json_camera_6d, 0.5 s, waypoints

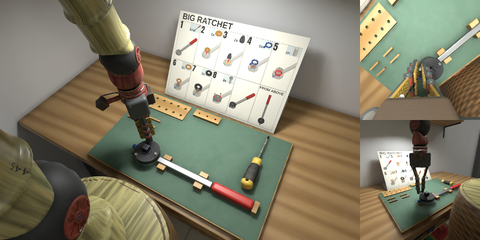R -96 43 739, 11 65 75, 33 69 -64, 7. Camera 654, -6 -66 -75
{"arm": {"position": [-0.096, 0.043, 0.739], "rotation": [0.936, -0.323, 0.137, 0.333, 0.691, -0.641], "gripper": 0.007}}

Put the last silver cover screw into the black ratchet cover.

{"arm": {"position": [-0.096, 0.047, 0.743], "rotation": [0.936, -0.324, 0.137, 0.333, 0.691, -0.641], "gripper": 0.000}}
